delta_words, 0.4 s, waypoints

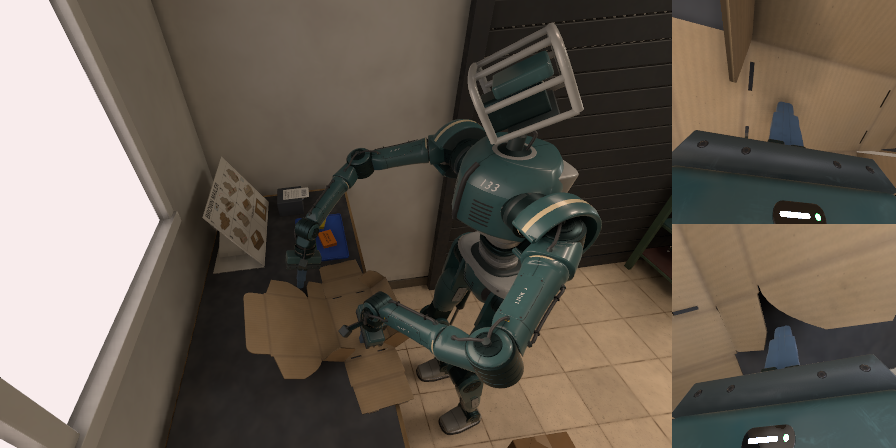R -179 892 771, -21 95 -25, -94 -26 -22, 0. L 22 919 572, -18 97 18, -21 -22 95, 0. Base. Camera 944, -4 64 77, 100 6 0

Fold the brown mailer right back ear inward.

R right 44 down 8 near 6 tipnear 2 ccw 1 tipright 1 L left 1 down 14 near 1 tipaway 0 B500500500
